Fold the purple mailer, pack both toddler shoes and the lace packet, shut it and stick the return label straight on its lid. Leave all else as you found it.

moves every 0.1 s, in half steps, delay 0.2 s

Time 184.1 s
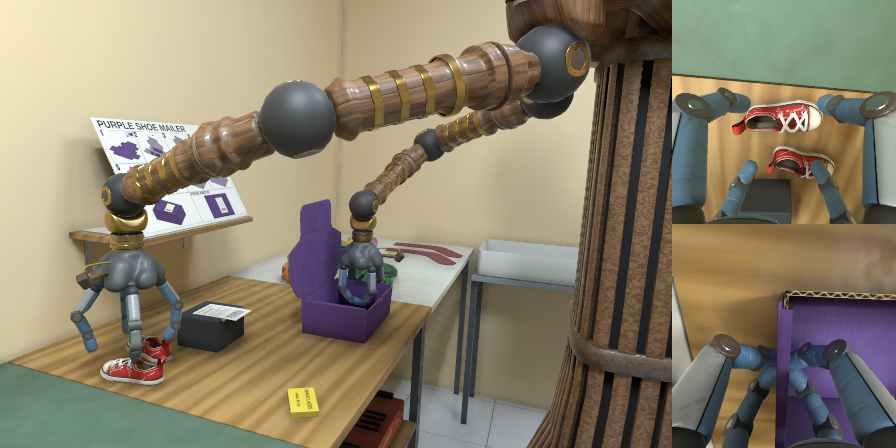C509 R516614599501600501411501455011t500481671i514502670m503512668r487493668e574500672 L398601483501600500412501453117t500569679i569500679m500432679r432500679e483494433

Rt500498500i502500500m500502500r498500500 L504548501t500497500i497500500m500503500r503500500
Rt500495501i505500501m500506501r494501501 L502540501i495500500m500505500r505500500
R502492501t500487504i516499505m498516506r483504506 L504528501t500498500i498500500m500502500r502500500
R504460499t500485506i520499507m497521509r480505508 L503512499t500494500i494500500m500506500r506500500
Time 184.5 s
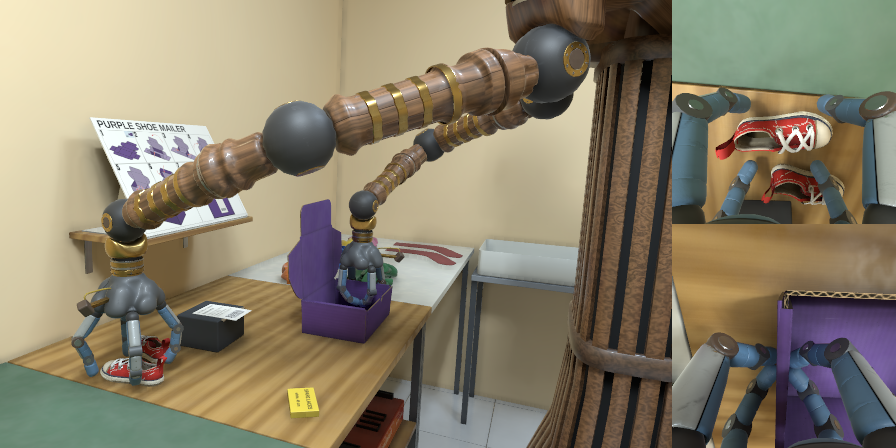C509 R516614599501600501411501455017t500478671i517502670m503515668r485492668e574500672 L398613483501600500412501453115t500567679i568500679m500433679r433500679e483501438

R510428497t500491506i512498507m497514509r487506509 Lt500489500i490500500m500510500r510500500
R511412498t500496504r493504506e499450515 L504496501t500488500i488500500m500512500r512500500
R510410501500496500500t500501502i500499502e499444515 Lt500488500i488500500m500512500r512500500
R510412508498480499500t500499500i501500500m500501500e503438516 Lt500488500i488500500m500512500r512500500
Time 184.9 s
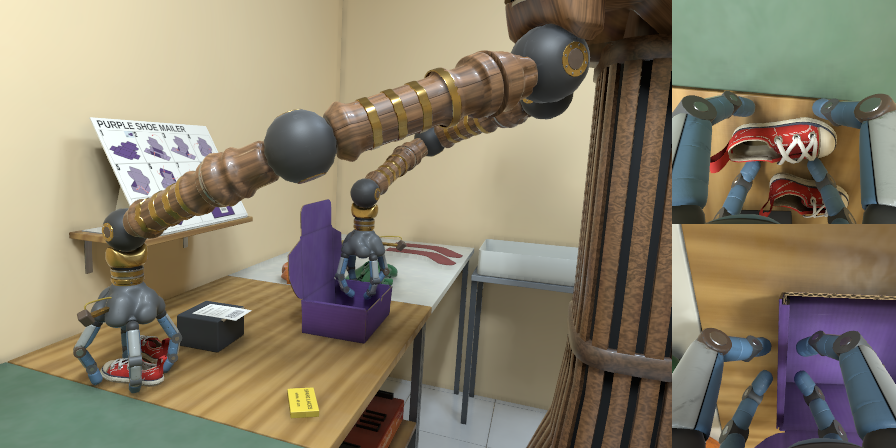C509 R516603598500600501411501455050t500464678i535500677m500534678r466498677e574496674 L398616483500600500412500453099t500559679i560500679m500440679r440500679e484503440

R511414512499464497500t500504499i495500498m500495498r506501498e505432516 Lt500489500i488500500m500512500r512500500
R509412516501452498500t500502500i499500500m500499500r502500500e506426515 Lt500501500i488500500m500512500r499500500
R509412518498448499500t500503499i496500499m500496499r504500498e512420515 Li488500500m500512500
R511412518498446499500t500506498i491500497m500491497r509500496e518424515 Li488500500m500512500
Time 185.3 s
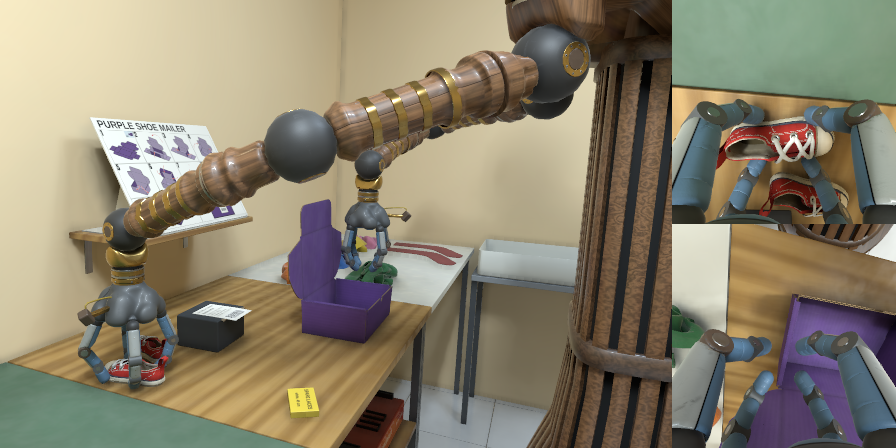C509 R518584600500600501421501439047t500466678i533500678m500532678r468500678e576481679 L397616483500600500412500453074t500548679i546500679m500454679r450498680e484503440

R510414520498446499500t500501500i500500501m500499500r501500500e521430512 Lt500492499i496500498m500503498r511501498
R503422522498448499500t500503499i496500498m500495498r505500498 Lt500486497i491499495m501508495r519500496
R493432525497448501500t500497502i506500503m500506503r494500503 Lt500483495i486499492m502513492r523500493
R481456530491450508500 Lt500487496i484499493r520502494
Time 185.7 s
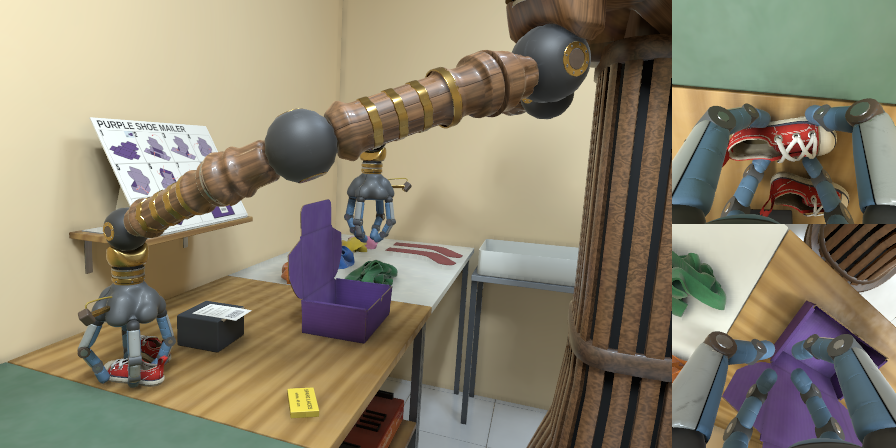C509 R520562605499600500457499410039t500470677i529500677m500528677r472500677e582460683 L398616483500600500412500453065t500547679i539501679m499462678r451498679e484503440

R473474535485452514500 Li484500493r517504494
R468486538482454517500 Lt500491497m501509497r516505495
R463490540482454517500m500501500e552528520 L504492501
R459492541482454517500 L504480501i488500495
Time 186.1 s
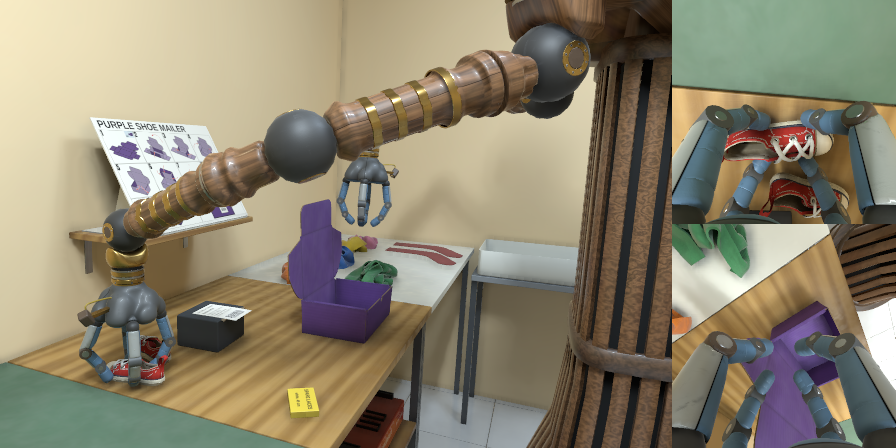C509 R514556610494599491490490401045t500468679i532500679m500532679r468500679e591459686 L398616483500600500412500453057t500542678i536500677m500466675r456498678e484503440

R457494540482452517500 L503464499
R459494539482452517500 L501446498r513501495
R462494536482458517500 L501438498m500507498r513500495
R478496522490474511500 L503458499m500506498
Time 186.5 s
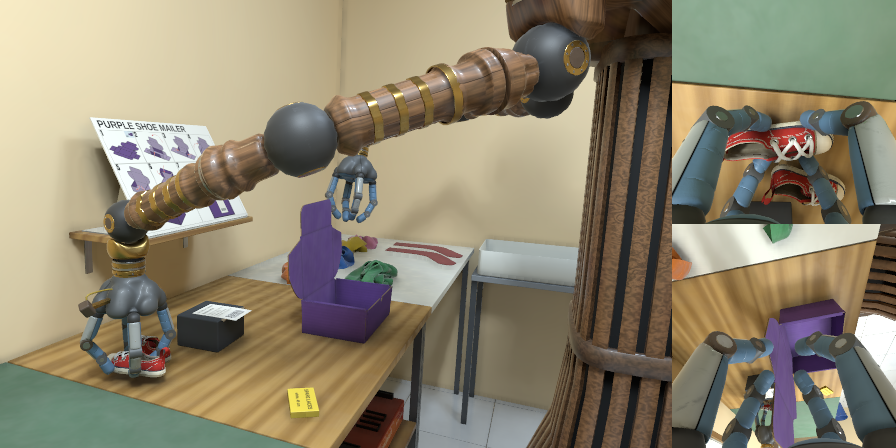C509 R504554619488595473528477407046t500467679i533500679m500532679r468500679e601466690 L398611483500600500412500453054t500541677i535500676m500467675r458500678e484501438

R496498507 Li490500496e493492508
Re492494499 Lr512500496
hold
hold
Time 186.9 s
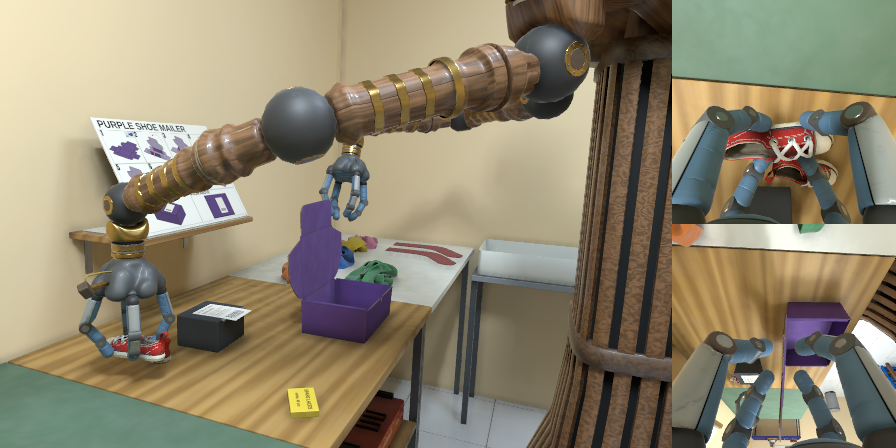C509 R500553623488593464544473415046t500467679i533500679m500532679r468500679e604474691 L398604483500600500412500453054t500540677i534500676m500467676r459499677e483496434

Lr511500496
hold
L504496499
R503500497 Lr511500496
Lt501493497m500506498
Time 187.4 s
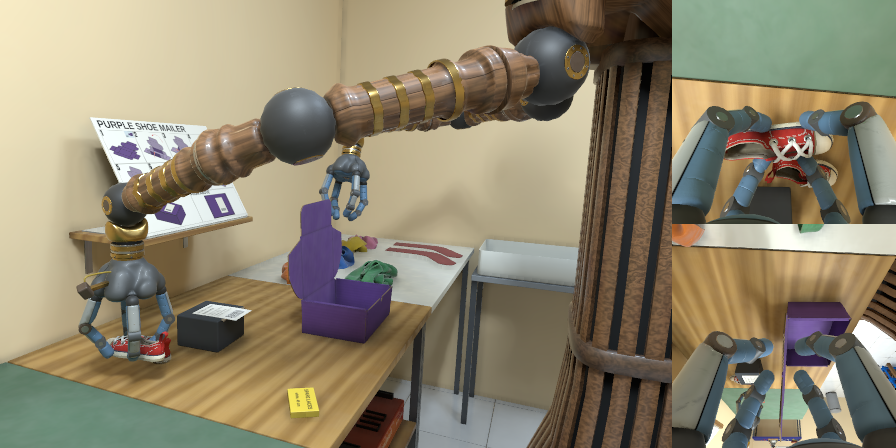C509 R500553622487593465544473414046t500467679i533500679m500532679r468500679e603473691 L398604483500600500412500453053t500540677i534500676m500467676r460499677e483496434

R503498499 L501496498t501493497
Lt501493497
Lt501494498
L510478501500496500500t501494498
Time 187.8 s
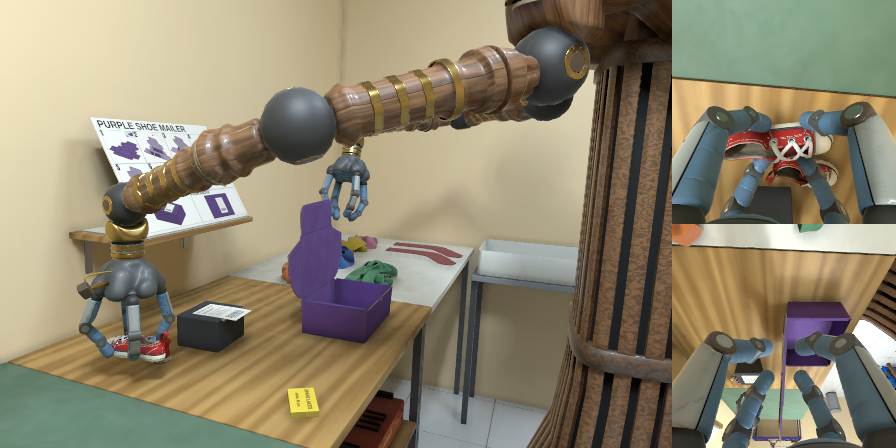C509 R500553622487593465544473414046t500467679i533500679m500532679r468500679e603473691 L398604483500600500412500453053t500539676i534500676m500467676r460498677e483496434

L524446504500490500500t501494498i490500496r510500496
L530422504500484500500t501494498
L535418503500482500500t501494498e503454467
L539422505500482500500t501494498e505454468
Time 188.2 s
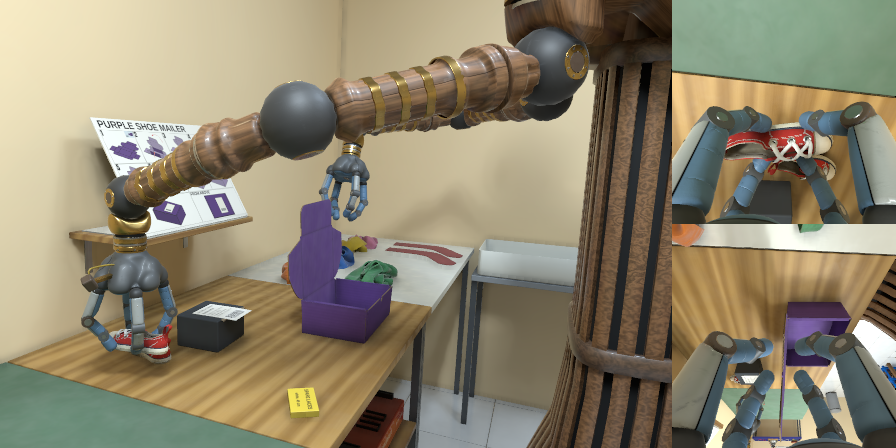C509 R500553622487593465544473414046t500467679i533500679m500532679r468500679e603473691 L400598484500600500414500450053t500539676i534500676m500467676r460498677e484493430

L548428508501482498500t501494498e509462467
L557444513501474496500t501494498i491499496e510470472
L566464516501460498500t501494498e511482474
L576484518501452498500t501494498e513494475
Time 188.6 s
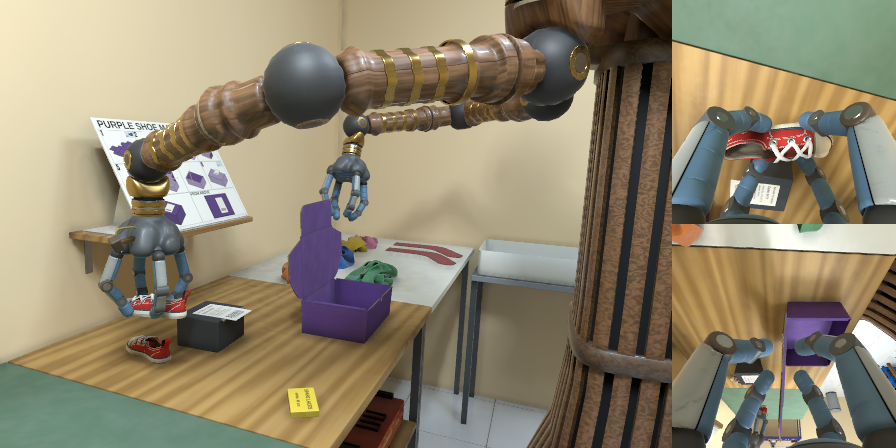C509 R500553622487593465544473414046t500467679i533500679m500532679r468500679e603473691 L410580485499600500423499436053t500539676i534500676m500467676r460497677e487481417

L586500521501448498500t501494498e515502475
L591510525501448498500t501494498m501507497e513510481
L591512525501450496500t501495498e512514485
L591512525501450496500t501495498
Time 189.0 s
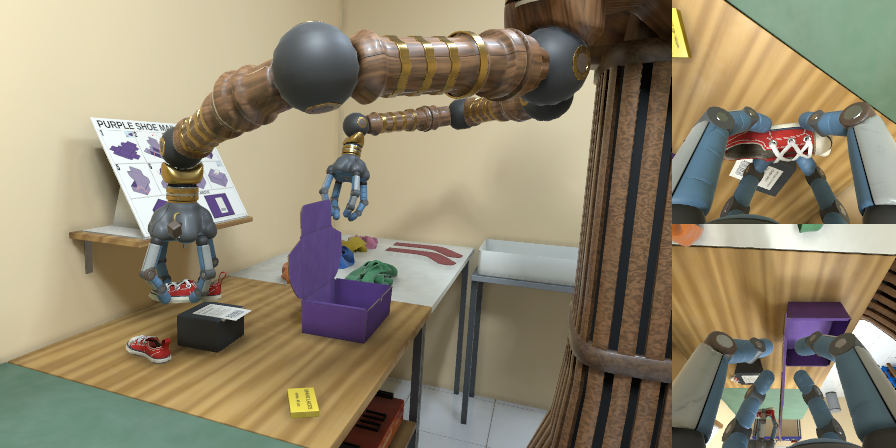C509 R500553622487593465544473414046t500467679i533500679m500532679r468500679e603473691 L427577490498600499452499412053t500539676i534499676m500467676r460497677e492480410

L592512523501448498500t501495498
L592512523501448498500t501495498
L592512523501450498500t501495498e508522494
L591512525501450498500t501495498
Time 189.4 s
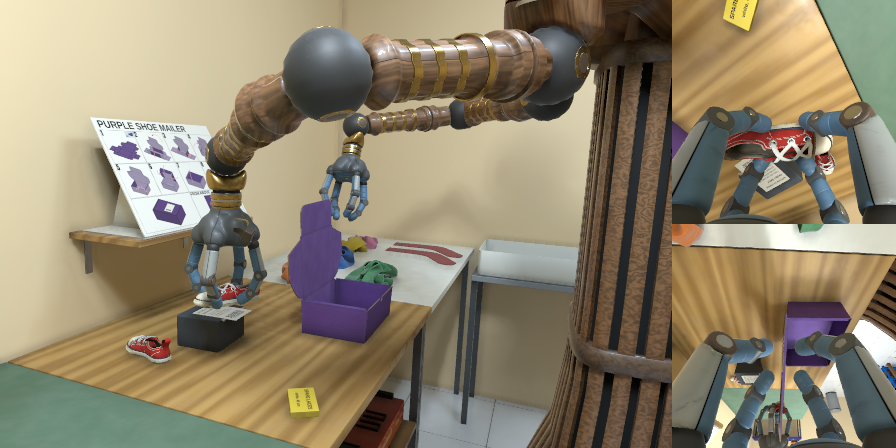C509 R500553622487593465544473414046t500467679i533500679m500532679r468500679e603473691 L447580495499600500490500400053t500539676i534499676m501467676r460497676e495484405

L591510525501450498500t501495498
L589512524501450498500t501495498
L590512522501450498500t501495498
L589510524501448498500t501495498i491499497
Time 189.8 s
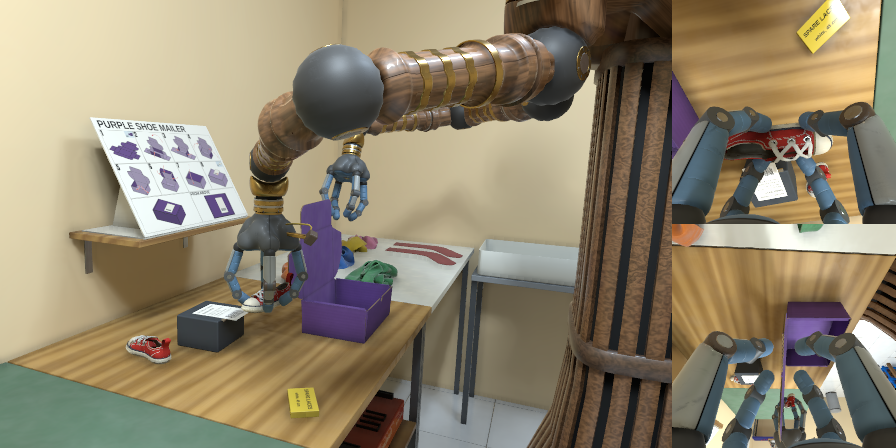C509 R500553622487593465544473414046t500467679i533500679m500532679r468500679e603473691 L467583501499600500529500404053t500539676i534499676m501467676r460497676e498491403

L585510529501448498500t501495498e503544516
L577510539500450500500t501495498r510500496
L567506552498450499500t501495498
L554504569499450497500t501495498
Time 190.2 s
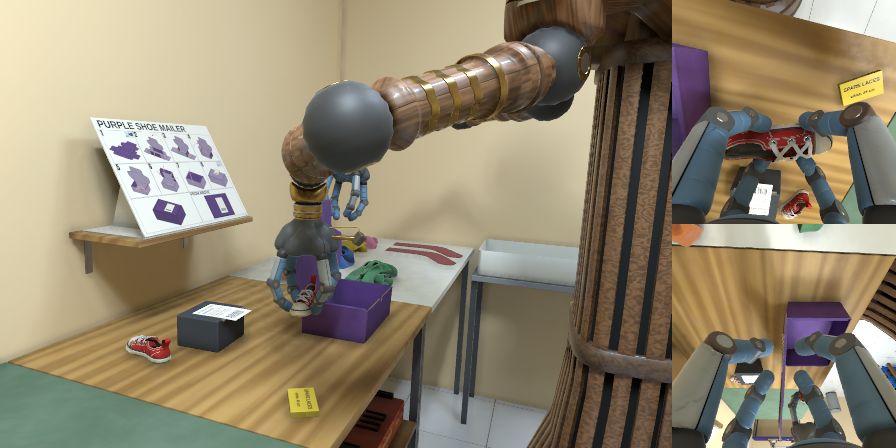C509 R500553622487593465544473414046t500467679i533500679m500532679r468500679e603473691 L484586506500600500561500421053t500539677i534499676m501467676r461497676e500498404

L541502584501450498500t501495498i490498496
L533500594500450500500t501495498
L530498597500450500500t501495498e476552600
L528498596502450501500t501495498e482546602
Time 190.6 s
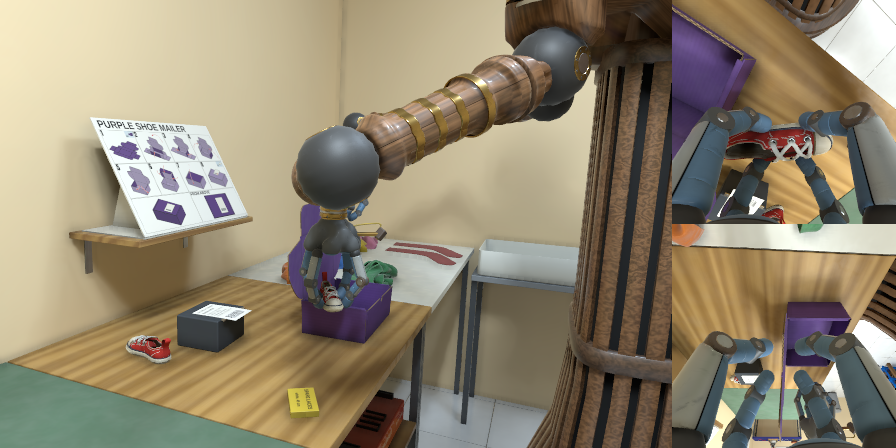C509 R500553622487593465544473414046t500467679i533500679m500532679r468500679e603473691 L496587521500600500587499450053t500539676i534499677m501467676r461497676e497512417

L528500596502450501500t501495498r509501496e490548602
L530500597502450501500t501495498e496548604
L528498596501450503500t501495498e500542606
L529498594501450503500t501495498e490516602
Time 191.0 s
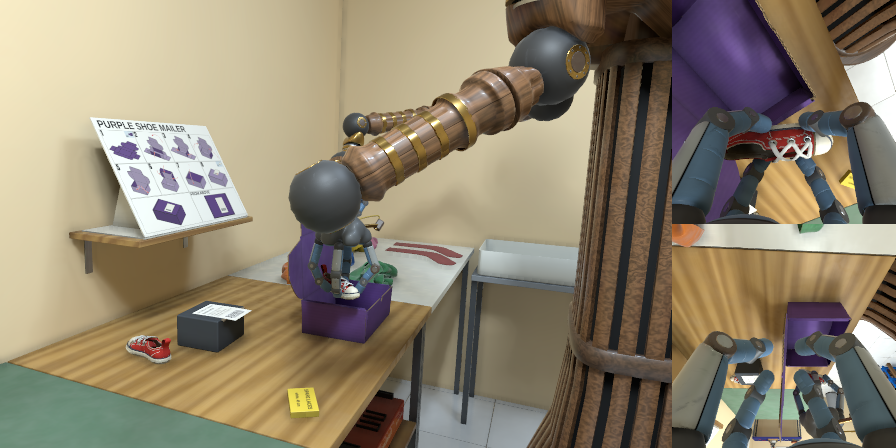C509 R500553622487593465544473414046t500467679i533500679m500532679r468500679e603473691 L503587546501600499600499493053t500539676i534499676m500467676r461497676e493526446

L528498596502450501500t501495498m502507498e484494602
L525506595502458501500t501495498e496502598
L520520589502468501500t501495498e509516590
L513522566504480501500t501495498e512514565
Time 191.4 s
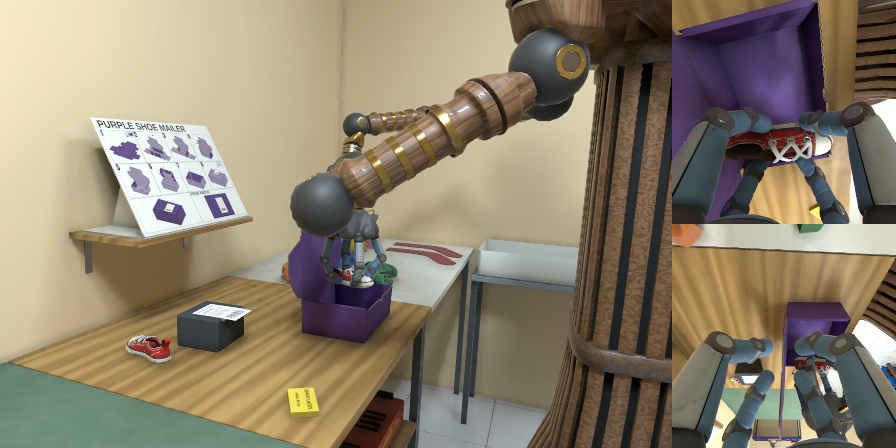C509 R500553622487593465544473414046t500467679i533500679m500532679r468500679e603473691 L509587568501600499595499531052t500539676i534499676m501467676r461497676e491528470

L505508527t501495498
L501500503t501495498m501508497
Lt501495498
Lt501495498
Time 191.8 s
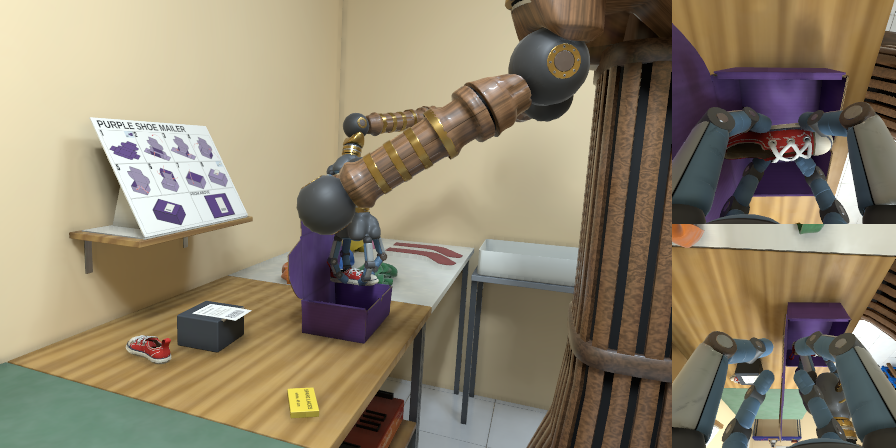C509 R500553623487593465544473414046t500467679i533500679m500532679r468500679e603473691 L511591580501600499590500543052t500538676i534499677m501467676r461497676e493530478

Lt501495498r508501497
L501498498t501495498
L499498496t501495498
L498498495t501495498i490498496
